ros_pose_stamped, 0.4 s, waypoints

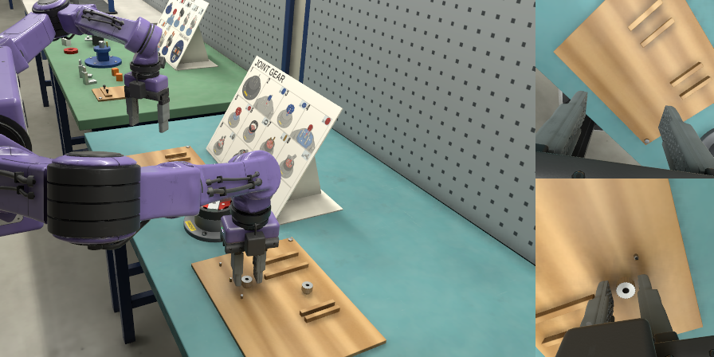R 450 -332 885, 0 0 -100, -99 17 0, 29. L 403 173 992, 0 0 -100, 66 -76 0, 76. Base. Camera 134 -986 1490, 41 77 -48, 90 -44 6
right_pose: {position: {x: 0.4495, y: -0.3322, z: 0.8845}, orientation: {x: 0.644, y: -0.765, z: 0.000, w: 0.003}}
right_gripper: {position: 0.0287}
left_pose: {position: {x: 0.4028, y: 0.1731, z: 0.9918}, orientation: {x: -0.937, y: -0.350, z: 0.001, w: 0.001}}
left_gripper: {position: 0.0762}
base: {forward: 0.0000, left: 0.0000, turn_left: 0.000}

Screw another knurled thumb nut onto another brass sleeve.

right_pose: {position: {x: 0.4495, y: -0.3320, z: 0.8808}, orientation: {x: 0.644, y: -0.765, z: 0.000, w: 0.003}}
left_pose: {position: {x: 0.4026, y: 0.1732, z: 0.9919}, orientation: {x: -0.937, y: -0.350, z: 0.001, w: 0.001}}
base: {forward: 0.0001, left: 0.0000, turn_left: 0.000}
